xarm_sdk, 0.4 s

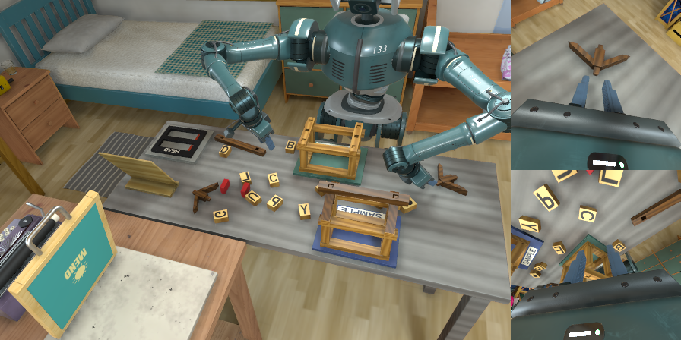R 408 -231 184, -27 16 -95, -52 -86 0, 39. L 301 285 52, -46 54 -70, 77 64 -1, 26. Base. Camera 1253 183 1001, -62 -35 -70, -38 92 -12
right.set_servo_cartesian([407.9, -230.7, 184.5, -179.9, 18.2, -31.0])
right.set_gripper_position(300)
left.set_servo_cartesian([300.6, 285.5, 52.3, -179.0, -45.2, 128.9])
left.set_gripper_position(200)
base.move(0.0, 0.0, 0.0)

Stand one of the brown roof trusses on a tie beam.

right.set_servo_cartesian([407.7, -230.7, 184.3, -179.9, 18.1, -31.0])
left.set_servo_cartesian([280.9, 308.9, 22.3, -179.0, -45.1, 129.0])
base.move(-0.1, 0.0, 0.0)
